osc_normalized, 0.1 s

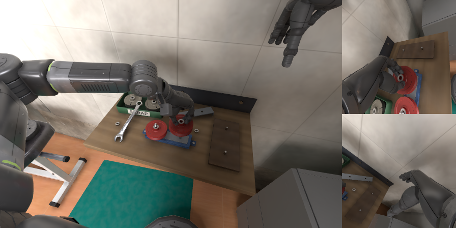R 472 -160 1264, 0 0 -100, 100 0 0, 96, tips 15 -12 123, 21 106 124, 4 106 125, -13 107 122, -28 104 102. L 424 54 1009, 0 0 -100, -60 80 0, 19, tips 15 -29 124, 24 -62 125, 6 -63 125, -10 -42 56, -22 -42 51. Base. Head 14 46. Camera 81 -2 1416, 66 18 -73, 24 -97 -2

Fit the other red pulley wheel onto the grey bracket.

[0.000, 0.000, 0.000, 0.000, 0.000, 0.000, -1.00, 0.000, 0.000, 0.000, 0.000, 0.000, 0.000, 0.000, 0.000, 0.000, 0.000, 0.000, 0.000, 0.000, 0.000, 0.000, 0.002, 0.001, -0.020, 0.000, 0.000, 0.000, 0.91, 0.000, 0.000, 0.000, 0.000, 0.000, 0.000, 0.000, 0.000, 0.000, 0.000, 0.000, 0.000, 0.000, 0.000, 0.000, 0.000, 0.000, 0.000, 0.000, 0.000]
